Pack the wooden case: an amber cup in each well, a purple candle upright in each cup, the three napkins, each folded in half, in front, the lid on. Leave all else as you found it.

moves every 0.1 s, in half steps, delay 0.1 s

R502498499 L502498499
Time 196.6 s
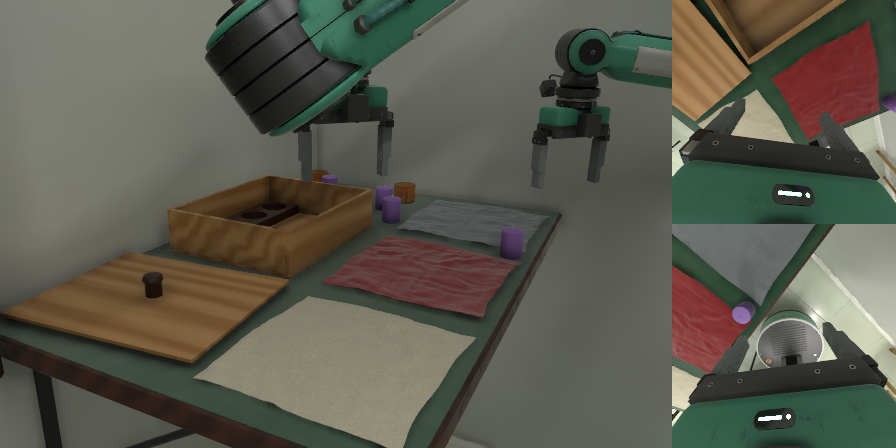C518 R601559499501600500593500538110e693513493 L505548465500600500593500538110e493502373

L508498498
L516500495
L533502492
L550506486
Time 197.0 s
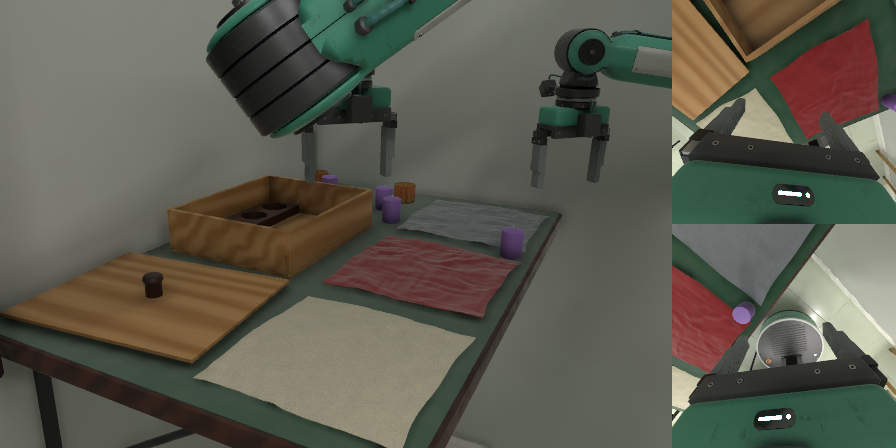C518 R601559499501600500593500538110e693513493 L508548465500600500593500538110e494503373

L567508483
L578510478
L584510477
L589512476
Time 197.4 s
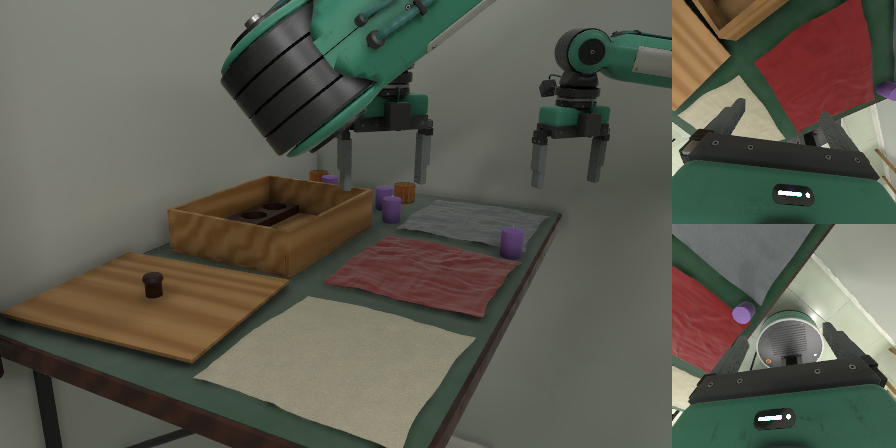C518 R601559499501600499593500538110e693513493 L523551461500600500593500538110e497508372

L587512478
L589512476
L579510480
L570510481
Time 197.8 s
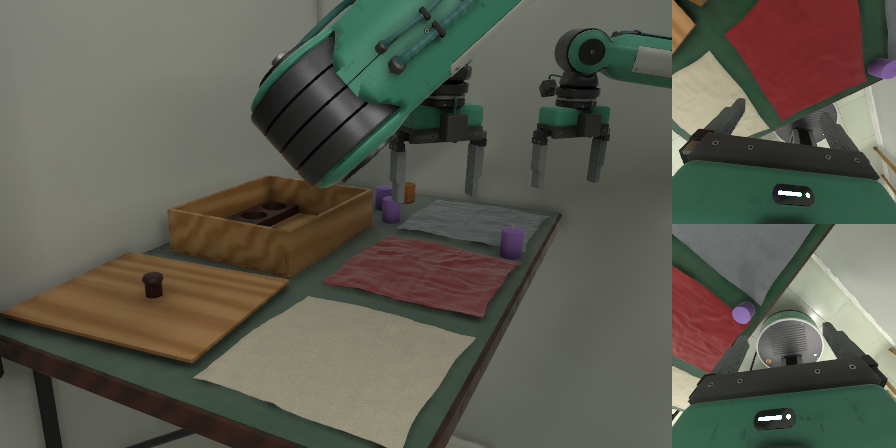C518 R601559499501600499593500538110e693513493 L541554457499600501592500538110e503514373

L554506486
L536502490
L520502495
hold
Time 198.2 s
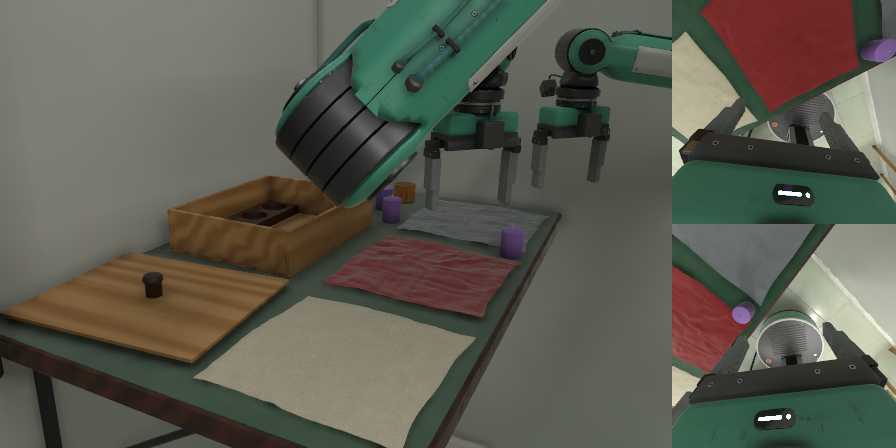C518 R601559499501600499593500538110e693513493 L549555454500600500593500538110e507518374

hold
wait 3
L503496498
hold
hold
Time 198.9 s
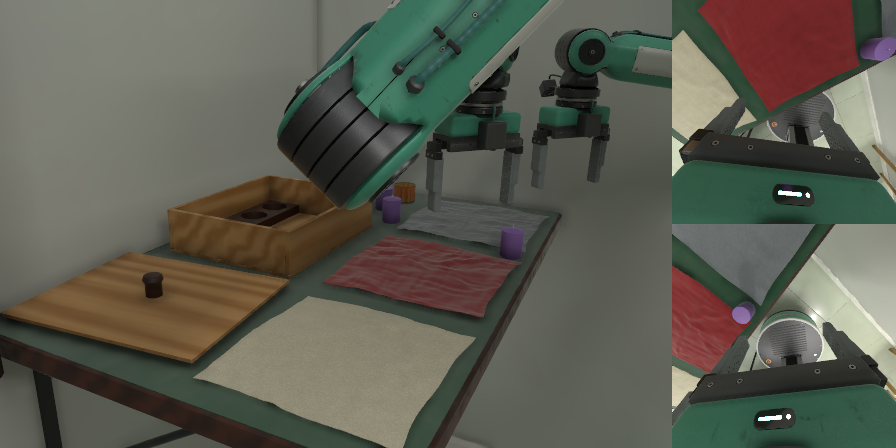C518 R601559499501600499593500538110e693513493 L550555454500600500593500538110e507518374

hold
B503501504
B509505514
B518511527
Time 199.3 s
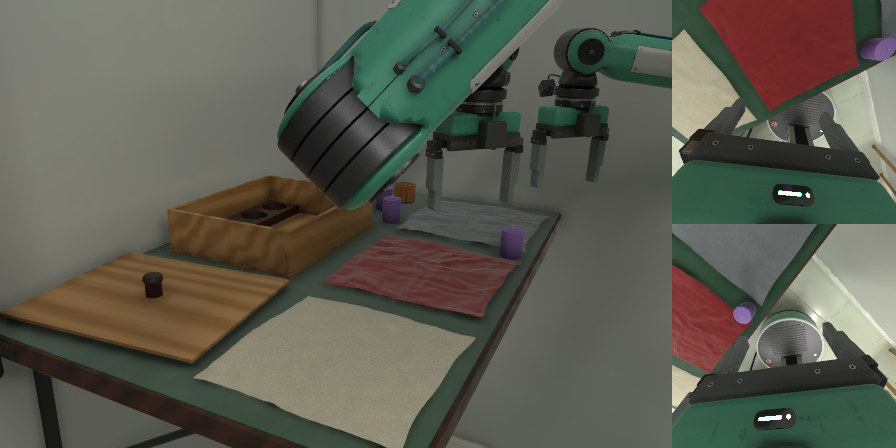C518 R598559499500600500592500539110e689513495 L548555454499600500592500540110e506518373

B527517540
L493502500 B536523552
B542527561
B547531569
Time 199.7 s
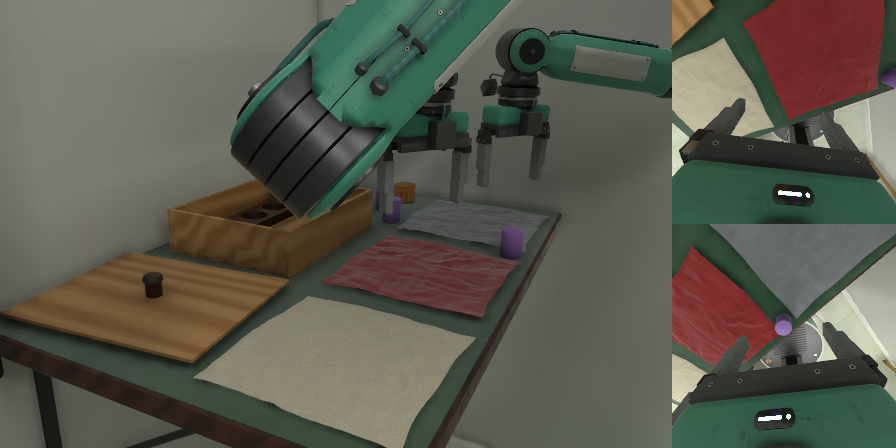C518 R567559502501600499585500552110e658513511 L524555450500600500585500552110e494518363

B549533575
B549533576
B549532574
B548532573
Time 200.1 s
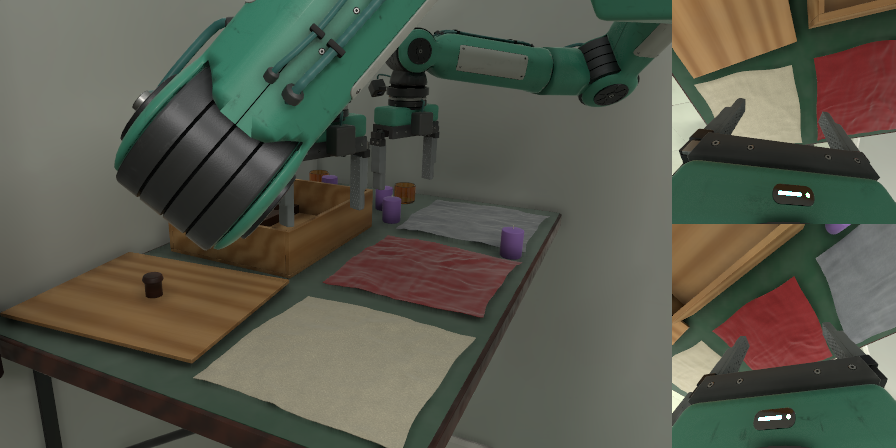C518 R520559496501600500571500570110e607513525 L489555435500600500571500570110e480518344

B543529566
B538525558
B531519546
B524514535
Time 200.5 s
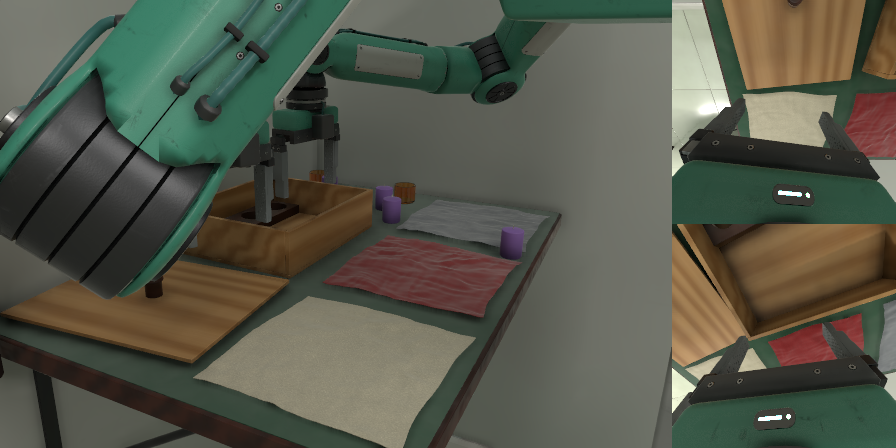C518 R484560484501600500558499581110e566513528 L465555418500600500558500581110e472518327

B515509522
hold
R505498501
hold
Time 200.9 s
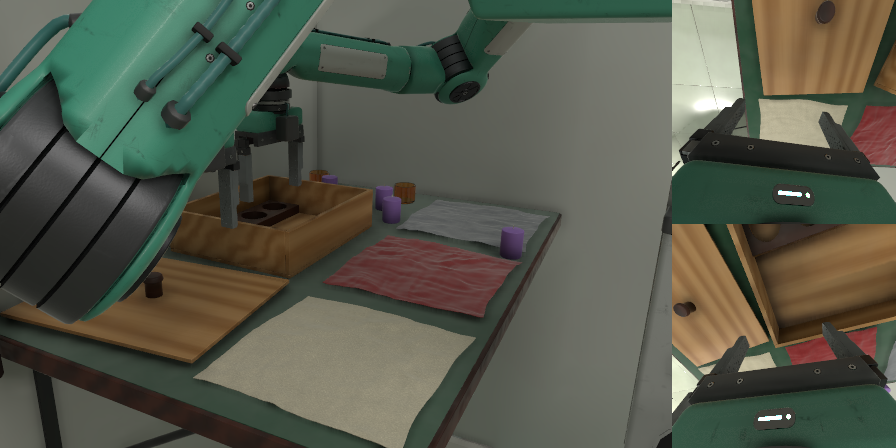C518 R478559481501600500555499584110e557513528 L461555414500600500555500584110e471518324

hold
hold
hold
hold
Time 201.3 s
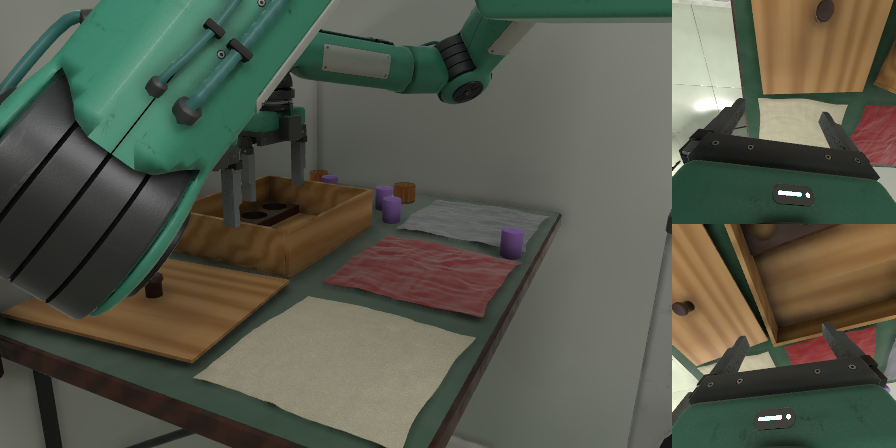C518 R478560481501600500555500584110e557513528 L460555415500600500555500584110e471518324

hold
hold
hold
R505498509501500502500
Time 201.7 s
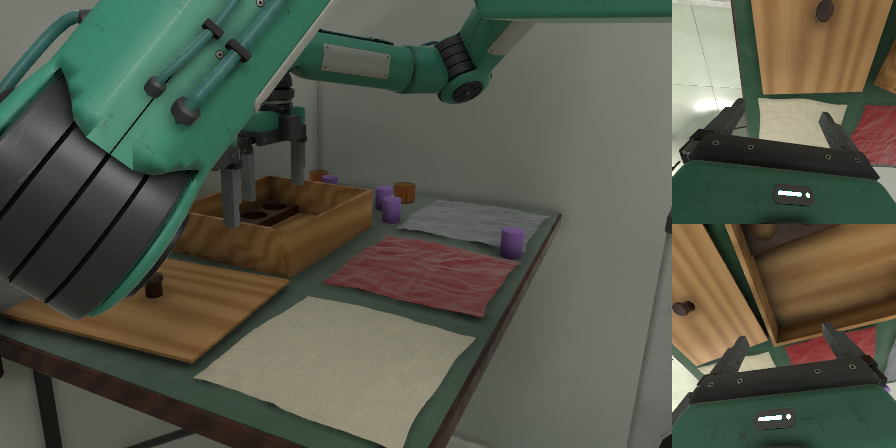C518 R478559481501600500555500583110e557513528 L461555415500600500555500584110e471518324

R511498522502498503495
R519500540503498505500
R528500558505498509496
R536500574505496511500
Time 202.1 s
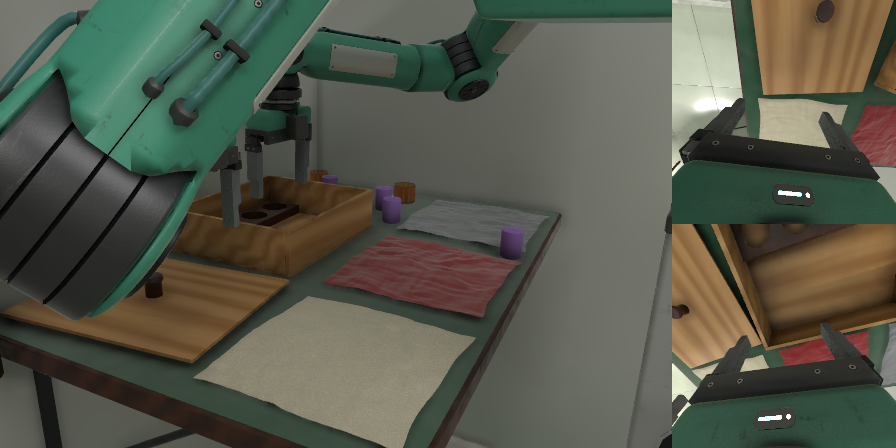C518 R481560489497600502554500584101e563511533 L460555415500600500555500584110e471518324

R539498584506494513495
R540500586507494512500
R540500586508496514495
R539500584508496514500e574466541
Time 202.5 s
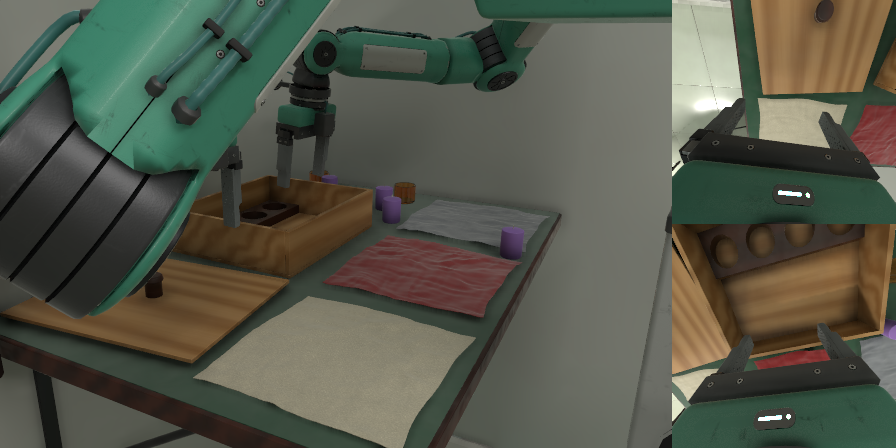C518 R489560507487599507551501586091e580507542 L461555415500600500555500584110e471518324

R540498586507496512496
R538498585507494512500
R539500584507494512495
R540498586507496515500
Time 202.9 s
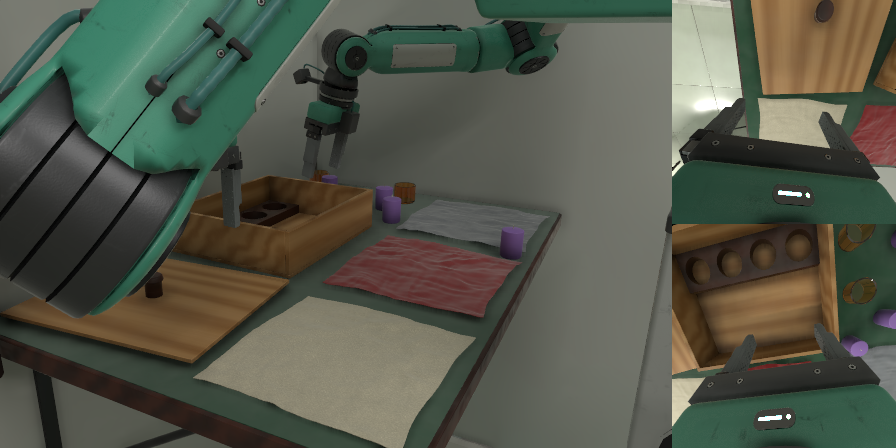C518 R497560525478597511547501588082e596499550 L461555415500600500555500584110e471518324

R540498586508496514495
R538498585508496514500
R538500582507496512496
R536504579507496512500
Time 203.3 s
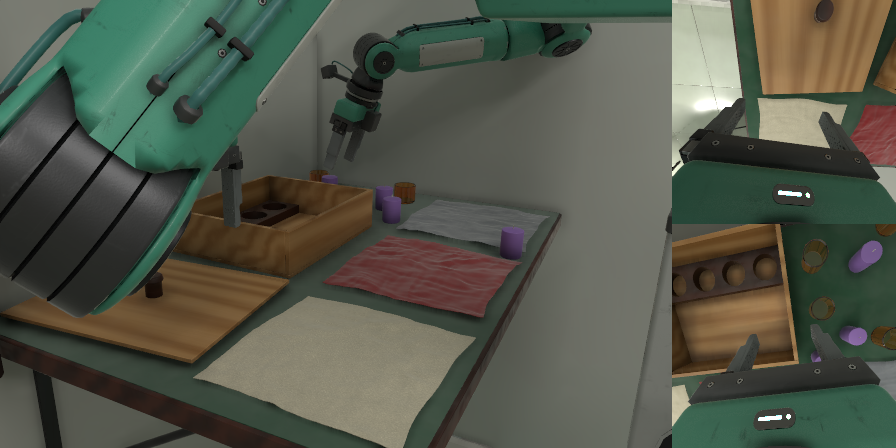C518 R505560544468593515544500590073e612491553 L461555415500600500555500584110e471518324

R531510570506496510500
R501498497500500500500
hold
hold
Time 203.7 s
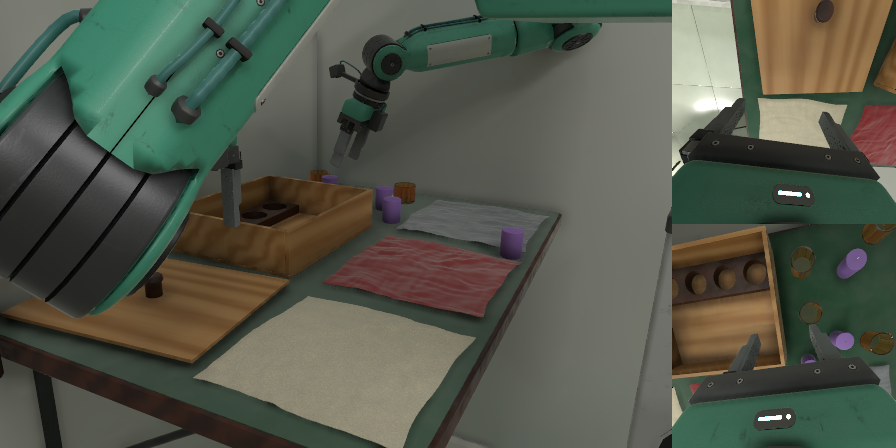C518 R506560545467593516544500590073e613490553 L461555415500600500555500584110e471518324

hold
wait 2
Re505526485
Re512550469
Re513560459
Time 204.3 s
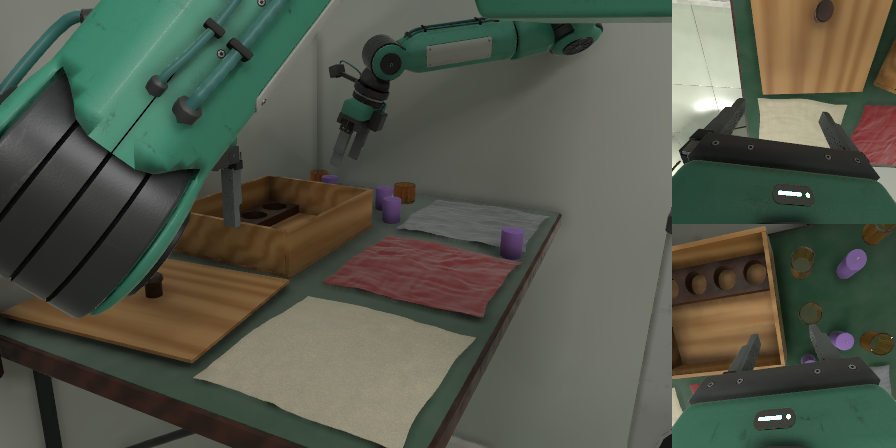C518 R506560545467593515544501590073e614495550 L461555415500600500555500584110e471518324

Re509560457
R502498499501500502500e506564452
Re503566447
Re497566441
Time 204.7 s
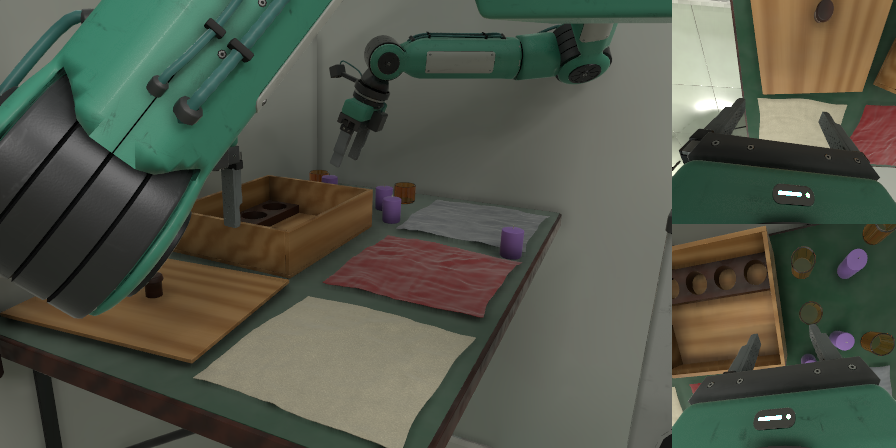C518 R506560545467593515543501590073e617508540 L461555415500600500555500584110e471518324

Re492566437
Re486566431
Re481564430
Re476562426
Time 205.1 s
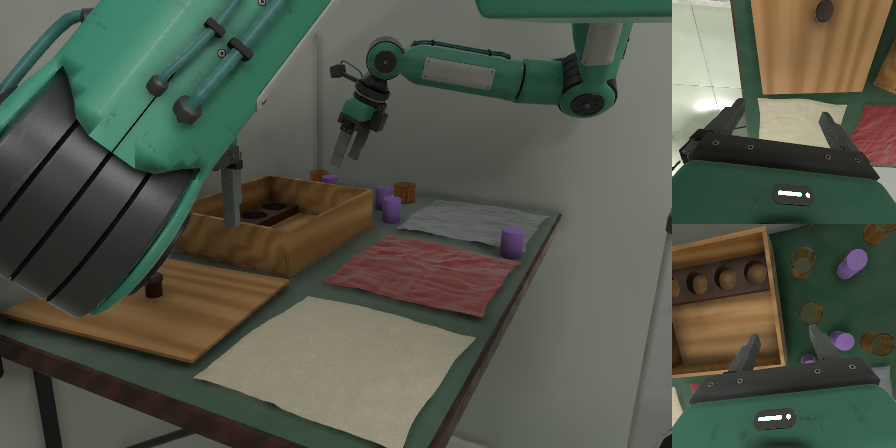C518 R506560545466593515543501590073e615522526 L461555415500600500555500584110e471518324

Re468560421
Re471546433
hold
hold
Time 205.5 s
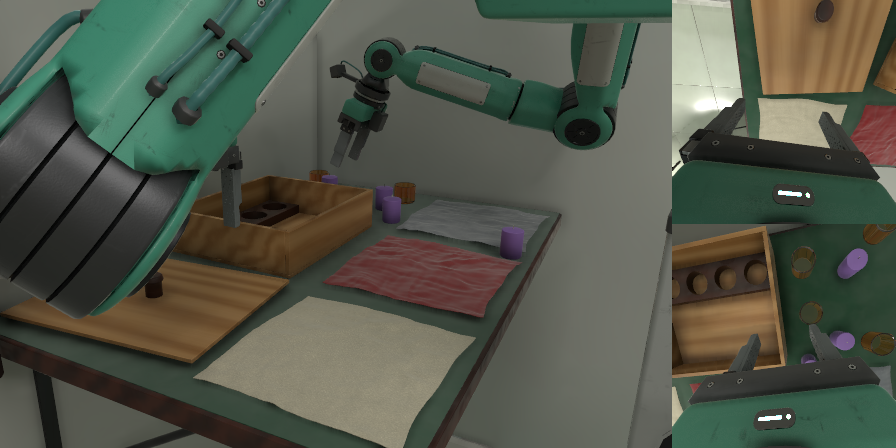C518 R506560545466593515543501590073e611531513 L461555415500600500555500584110e471518324

hold
hold
R501500502500500500497
R502502508500500500497
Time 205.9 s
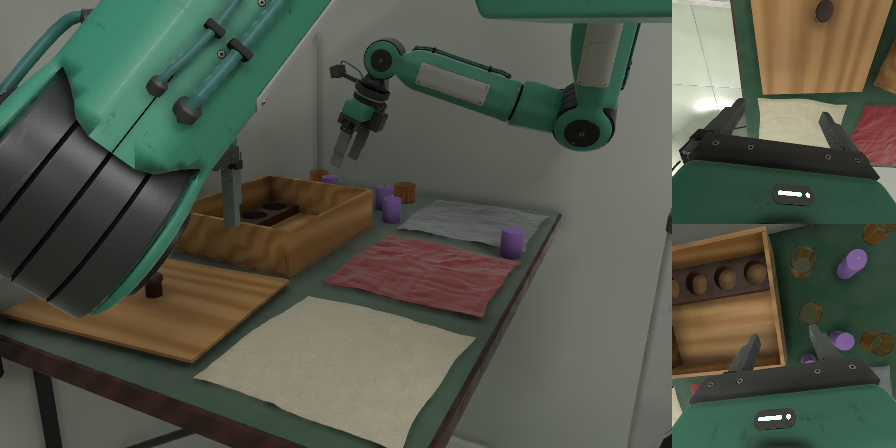C518 R506560545467593515543501590070e611531514 L461555415500600500555500584110e471518324

R505508516501500502500
R507518531502498503500
R510526543503498505497
R511528549503498505500
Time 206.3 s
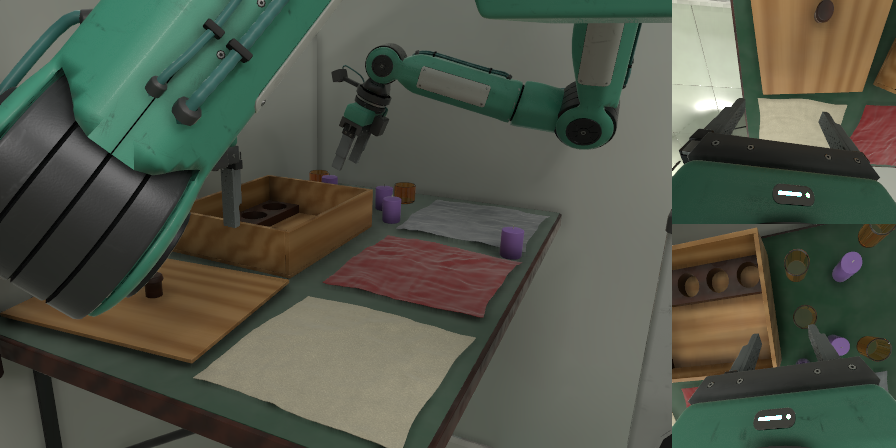C518 R507564552465592516543500590067e613530515 L461555415500600500555500584110e471518324

R510532548503498505500
R504538537
R498542524502500503500
R494544513
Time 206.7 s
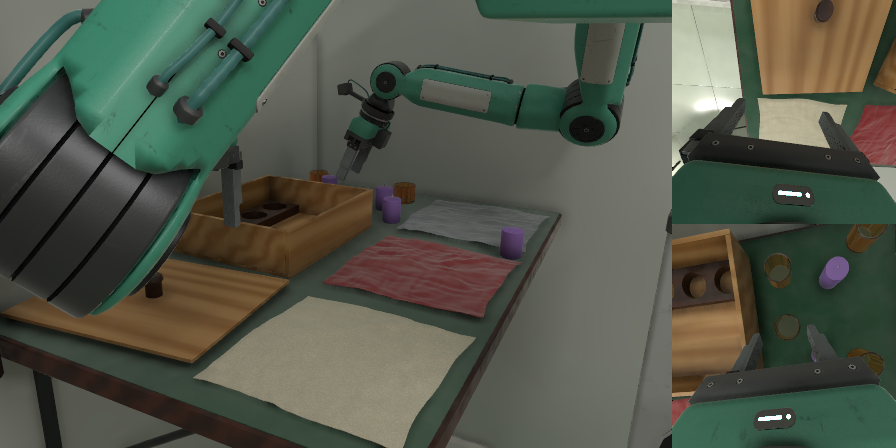C518 R507572560462591517542500591067e614529515 L461555415500600500555500584110e471518324

R493544504
R492544502
R492540502
R495530503
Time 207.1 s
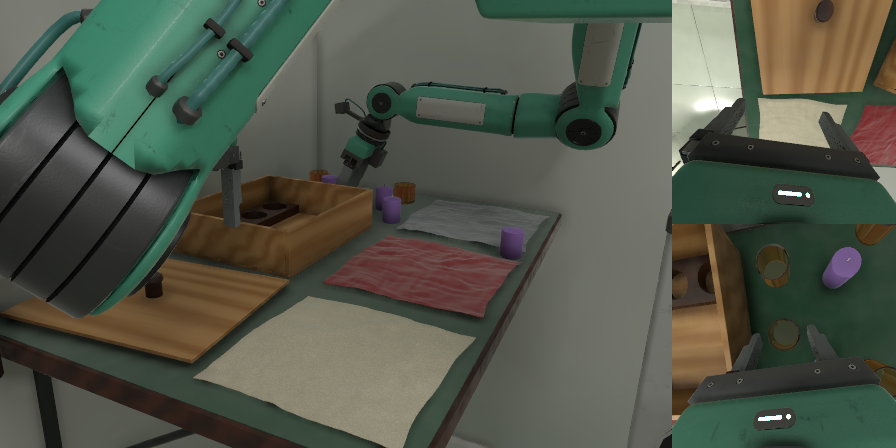C518 R505582561462591517542500591067e611531514 L461555415500600500555500584110e471518324

R498518501
hold
R502502499
hold
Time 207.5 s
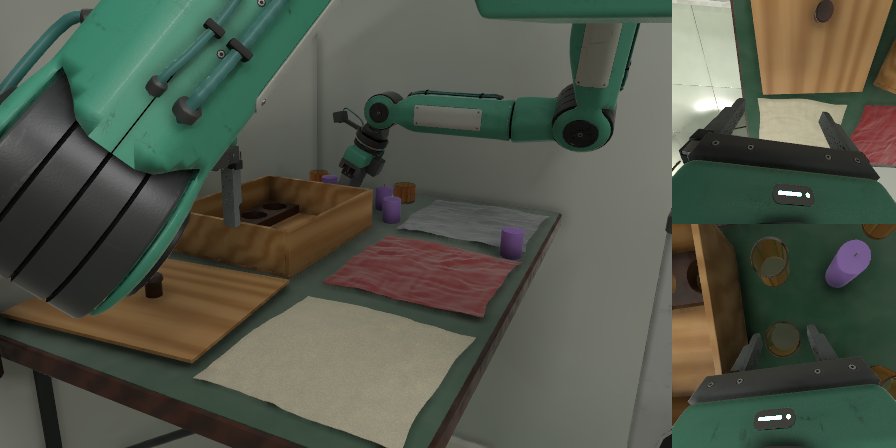C518 R505585562462591517542500591067e610531513 L461555415500600500555500584110e471518324

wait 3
R501496497
hold
R502496496
hold
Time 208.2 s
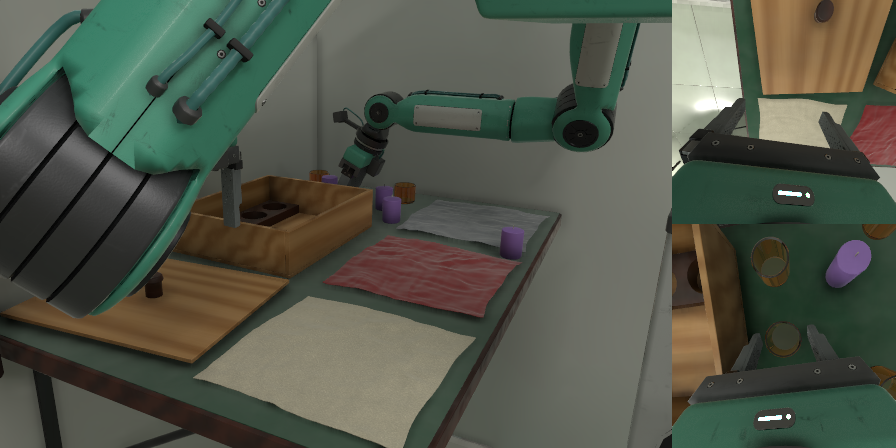C518 R505585561462591517542500591067e611531513 L461555415500600500555500584110e471518324

R502498499
hold
R502498499500500500497
hold
R502498499502500499497
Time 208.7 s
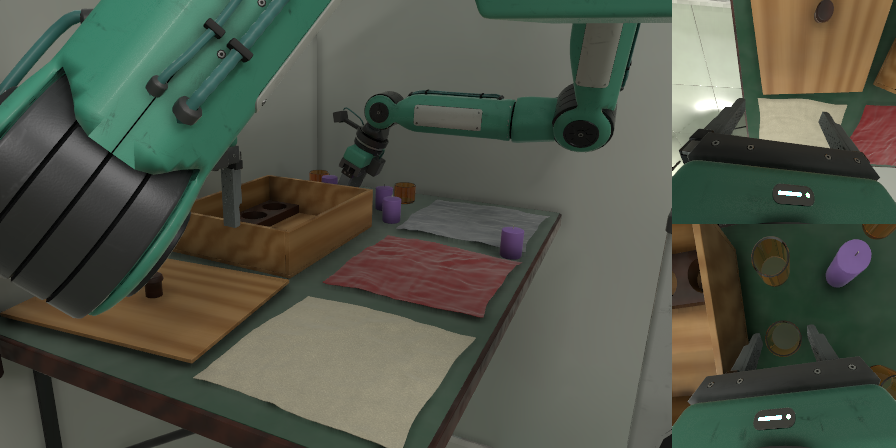C518 R505584561462591517542500591064e611531513 L461555415500600500555500584110e471518324

hold
R499498498500500500497
hold
R502498499500500500497
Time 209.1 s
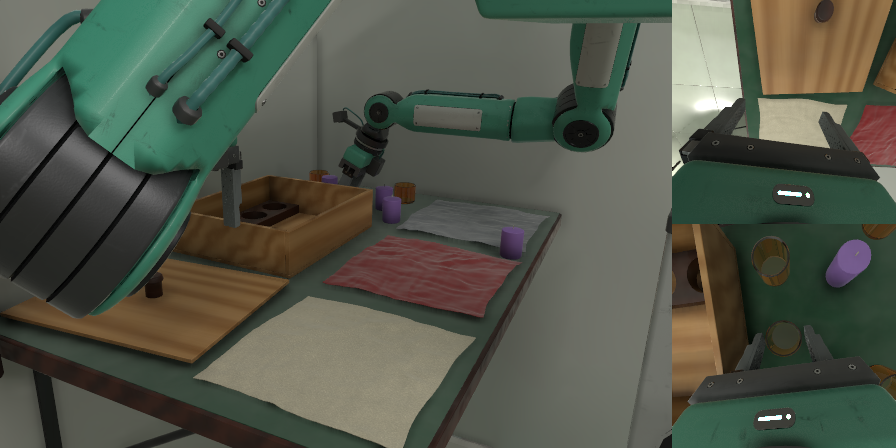C518 R505584561462591518542500591059e610531513 L461555415500600500555500584110e471518324

hold
R502498499500500500497
hold
R502498499500500500497
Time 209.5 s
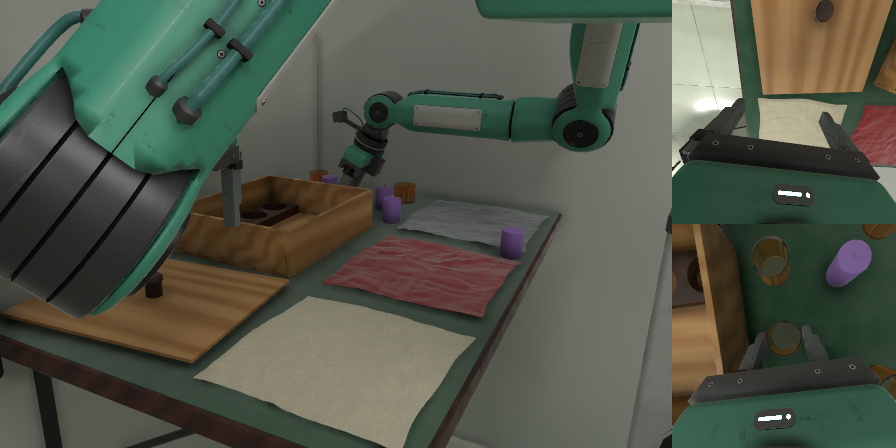C518 R505584561462591518542500591053e610531513 L461555415500600500555500584110e471518324

hold
R502498499500500500497
hold
hold
R502498499500500500497
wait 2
R502490499
R502478499
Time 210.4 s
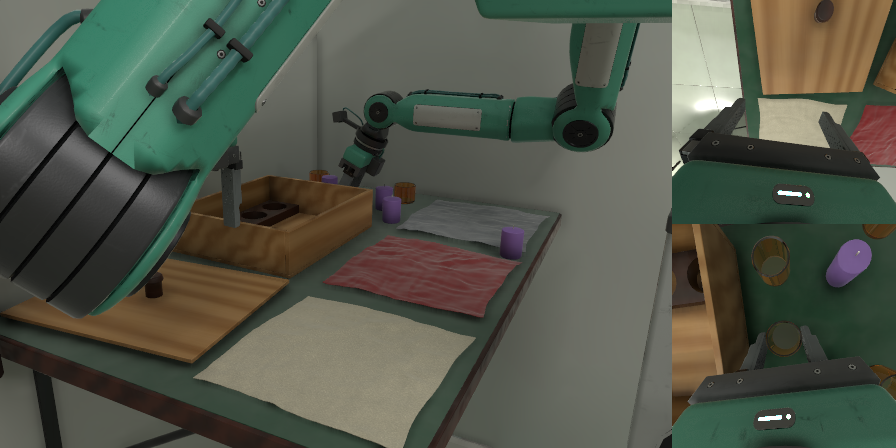C518 R505584561462591518542500591049e610531513 L461555415500600500555500584110e471518324

R500460500
R499444498
R498430497
R496424493
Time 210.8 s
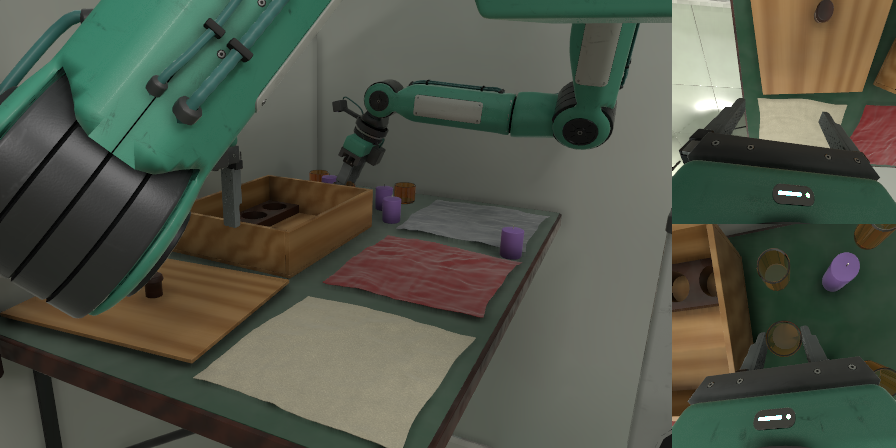C518 R505575561462591518542500591049e611530516 L461555415500600500555500584110e471518324

R488426488501498502500
R479434480501494502500e476498510
R464452464500488500500
R448470450500482500500
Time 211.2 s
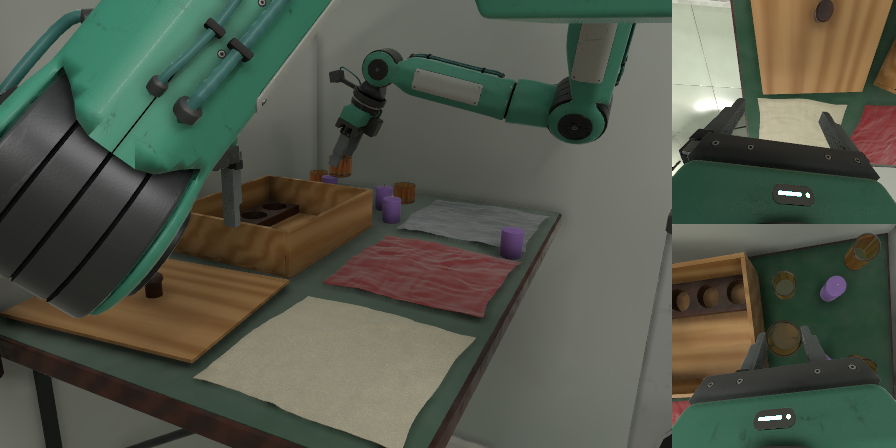C518 R501561558461591517539500592049e607529518 L461555415500600500555500584110e471518324

R439486439500478500500
R437494435500476500500
R434498430498474501500
R435498432498474501500
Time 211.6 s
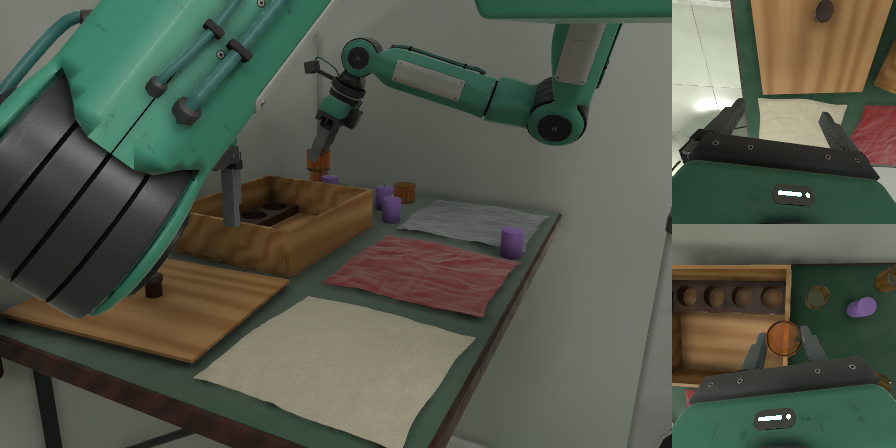C518 R488559545459591510524500597049e597530518 L461555415500600500555500584110e471518324

R432498431500474500500
R433496433501474502500
R435496432501474502500
R434496430500472500500
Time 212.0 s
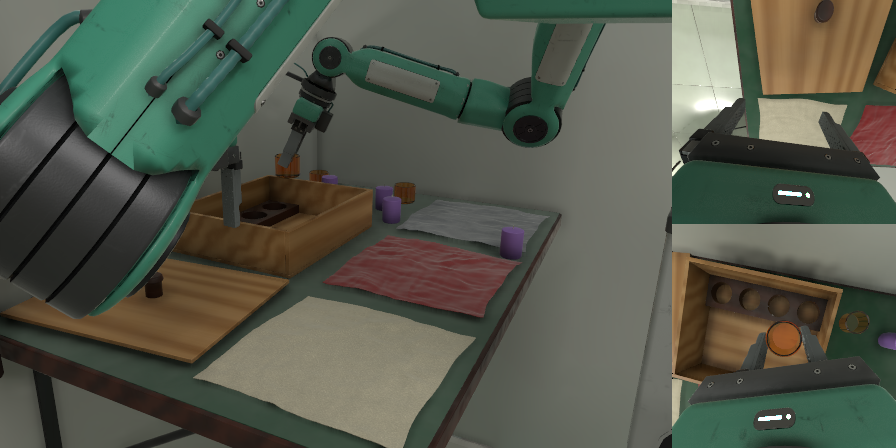C518 R474559530458591502504500600049e584530516 L461555415500600500555500584110e471518324

R435498432500474500500
R436498433498474501500
R435496432498474501500
R438496432501474502500
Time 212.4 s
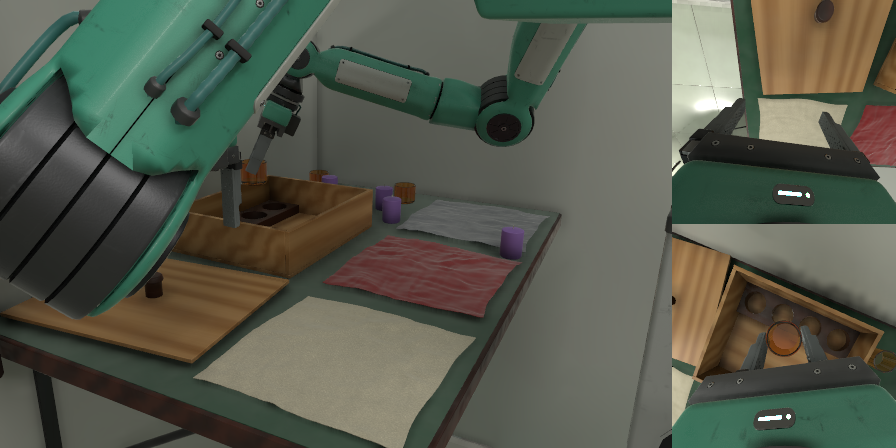C518 R459559516459591493484500599049e570529513 L461555415500600500555500584110e471518324

R443502437501476502500
R452512447500480500500
R467528464500488500500
R478542479498494501500
